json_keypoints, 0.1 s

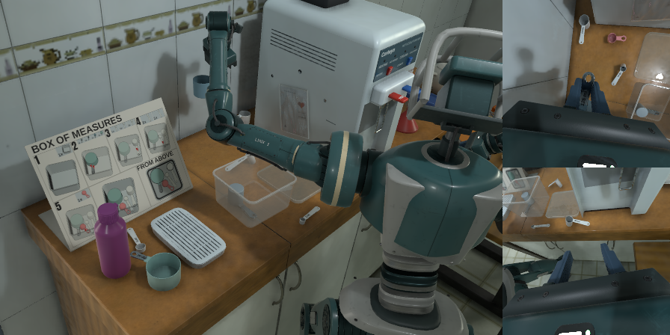R 348 -100 208, 25 72 -65, 94 -34 -1, 53. L 439 608 313, 37 5 -93, -59 -76 -27, 19. Base. Camera -881 282 956, 80 12 -59, 20 -98 6
{"right": {"points": [317.7, -186.3, 285.6, 313.9, -87.5, 208.4, 382.7, -112.7, 207.5]}, "left": {"points": [393.9, 602.7, 423.9, 427.2, 593.5, 307.4, 449.9, 622.9, 317.9]}, "base": [0.0, 0.0, 0.000]}

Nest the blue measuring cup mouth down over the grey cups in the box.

{"right": {"points": [317.1, -184.9, 286.1, 313.3, -86.2, 208.8, 382.1, -111.4, 208.0]}, "left": {"points": [392.8, 604.5, 423.4, 429.0, 598.5, 308.2, 446.4, 621.1, 316.3]}, "base": [-10.7, 9.1, 0.064]}
